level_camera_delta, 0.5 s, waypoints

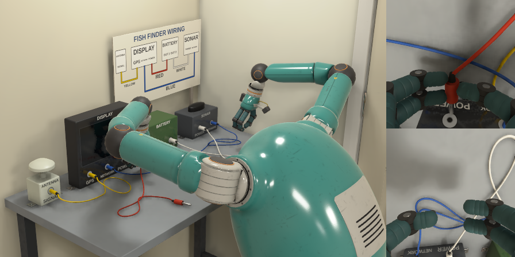R 198 784 2090, -25 97 6, -58 -10 -81, 27, tips 0 -23 129, 12 22 130, -12 22 130. L -185 832 1844, -9 98 19, -64 9 -77, 9, tips 0 15 129, 12 -11 131, -12 -11 131. Base. Camera 869, 0 35 94, 100 -1 0

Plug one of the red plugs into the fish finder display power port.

R500500500500500500501t500499500i500500500m500500500 L496499506499502499491t500485490i500512494m500512493 B500500500
